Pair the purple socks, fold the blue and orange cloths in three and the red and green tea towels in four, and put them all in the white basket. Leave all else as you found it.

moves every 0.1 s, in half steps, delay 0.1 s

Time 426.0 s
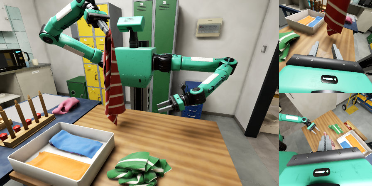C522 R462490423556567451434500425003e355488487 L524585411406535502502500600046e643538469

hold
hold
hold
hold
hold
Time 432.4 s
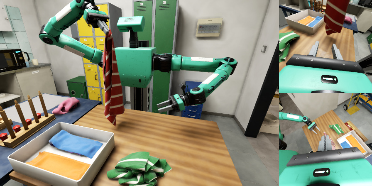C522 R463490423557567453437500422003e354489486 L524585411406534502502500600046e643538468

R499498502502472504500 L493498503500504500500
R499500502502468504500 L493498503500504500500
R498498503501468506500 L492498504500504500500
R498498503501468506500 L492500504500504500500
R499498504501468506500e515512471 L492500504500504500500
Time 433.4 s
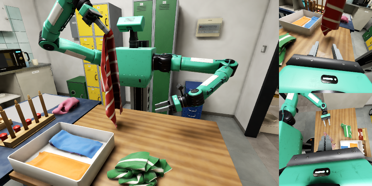C522 R463490423566575492487500401003e361498472 L521585412406534510510500599046e642540463

R498498503498468506500 L491498503500506500500
R498498503498468506500 L489498505500506500500
R498498503498468506500 L489500505500504500500
R499498504498468506500 L491500503500504500500
R499500504498468506500 L491500503500506500500
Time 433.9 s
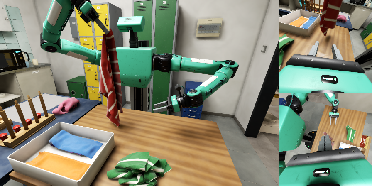C522 R462490423562578510517499401003e368499464 L519586412407534514515500599046e640541460

R499500504498468506500e533496477 L491498503500506500500
R498498503498468506500 L488498504500506500500
R498498503498468506500 L489500505
R498500503497468505500 L489500505498506499500
R499500504497468505500 L489500505498506499500
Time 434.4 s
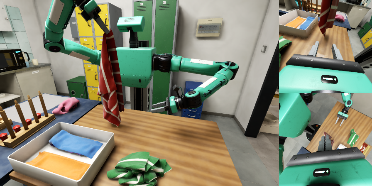C522 R462490423551582528548500412003e378499457 L516586412408534519520500598046e638543456

R498500503497468505500e531486487 L489500502500506500500
R498500503497466505500e527474497 L491500503501506498500
R499500504495468504500e527470499 L489500505499506497500
R499502504495468504500e527472499 L489500505498506499500
R499502504495468504500e525460510 L488500504498508499500
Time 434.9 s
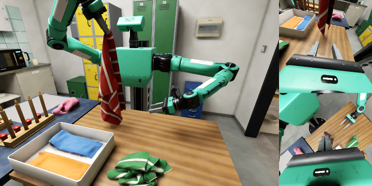C522 R462490423538585538572499430003e385493456 L514587413410535524526500597046e636544453

R501502503495468504500e526436525 L488500504498508499500
R499506504494468505500e529426535 L485502504499506497500
R498508506495470504500e532434532 L482502505499506497500e484502474
R498516503496474502500e524460519 L481502506499508497500
R496524502496478502500e515482506 L479504505499508497500
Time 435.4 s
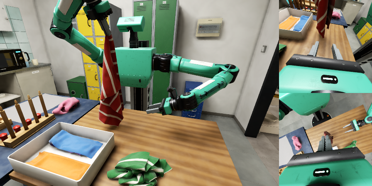C522 R463492423524587543588500452003e390479462 L511588413412536529531500595046e634545448

R496524502496484502500e508496498 L483506503499506497500
R498516503497490501500 L488502504500504500500
L494498505
hold
hold
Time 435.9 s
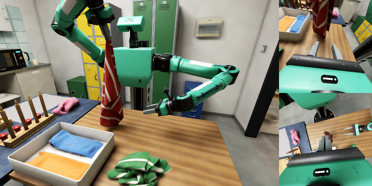C522 R462497423517588544593500463003e392477463 L507589414413537534536500593046e631546444

L499498502
hold
hold
hold
hold
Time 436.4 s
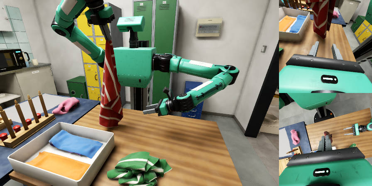C522 R462497423517588544593500463003e392477463 L507589414413537534536500593046e631546444

hold
hold
hold
hold
hold
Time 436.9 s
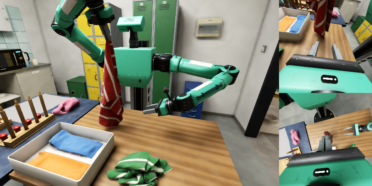C522 R462497423517588544593500463003e392477463 L507589414413537534536500593046e631546444

hold
hold
hold
hold
hold
hold
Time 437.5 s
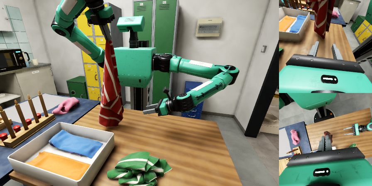C522 R462497423517588544593500463003e392477463 L507589414413537534536500593046e631546444

hold
hold
hold
hold
hold
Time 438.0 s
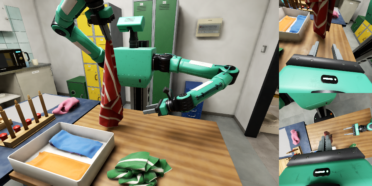C522 R462497423517588544593500463003e392477463 L507589414413537534536500593046e631546444

hold
hold
L498498503498500499488
L495502511500496500500
L491504520501492503500
L487508530501486503500
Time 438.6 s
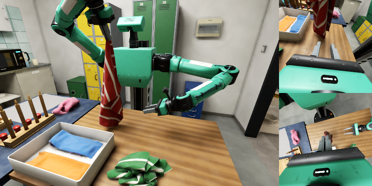C522 R462497423517588544593500463003e392477463 L506589415413537532534500594034e631546445

L479510537501482503500
L471512543501476503500
L467514545499474504500
L462514542499472504500
L458514537502472504500
